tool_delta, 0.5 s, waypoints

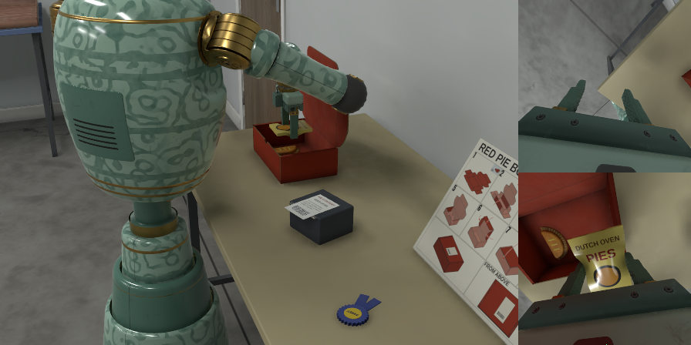R 70 711 1788, 1 100 1, 26 0 -96, 69. L -246 691 2158, -1 100 0, 70 0 -71, 67. Base. Camera 1638, -1 43 90, 100 2 0

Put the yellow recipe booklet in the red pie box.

R500501500500500500499 L500502499500500501500 B505506516
